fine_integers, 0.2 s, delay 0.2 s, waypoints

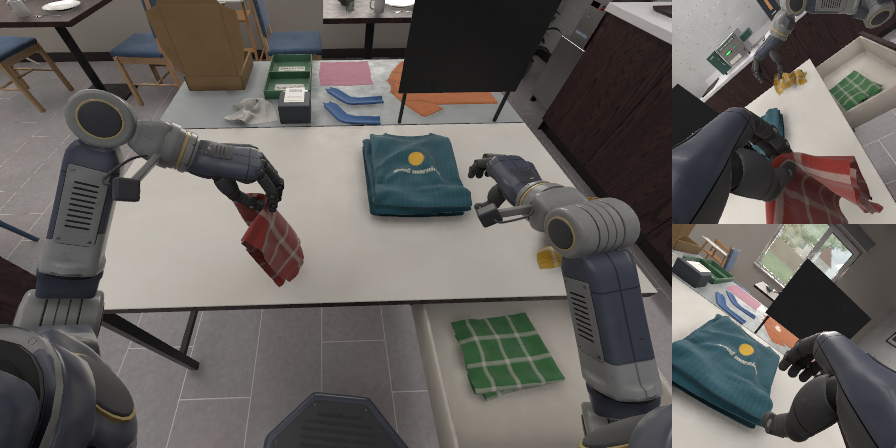R 539 -247 1022, 47 6 -88, 87 12 47, 52, tips 15 13 125, 21 81 125, 4 80 125, -13 81 122, -28 83 109. L 422 159 1063, 6 -25 -97, -22 94 -26, 0, tips 17 -44 121, 21 -58 125, 4 -57 124, -13 -54 122, -28 -56 110. Base. Head 5 52. Camera 107 6 1430, 61 5 -79, 9 -100 0
53850,-24695,102207,18220,20911,5226,5210,1515,1323,12473,2091,8071,12523,402,7997,12496,-1282,8139,12196,-2755,8272,10939,42223,15871,106309,-3485,30676,-4032,0,1655,-4361,12125,2091,-5785,12475,432,-5740,12446,-1292,-5395,12152,-2786,-5586,10959,0,0,0,872,9066

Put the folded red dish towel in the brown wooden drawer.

53868,-24668,102206,18253,20955,5086,5283,1592,1348,12378,2088,8049,12526,399,8003,12492,-1287,8268,12194,-2744,8317,10924,42247,15891,106310,-3488,30681,-4037,54,1685,-5551,11621,2033,-4789,12082,451,-5299,12254,-1294,-5567,12154,-2772,-5677,10961,-8139,-5031,-142,864,9066
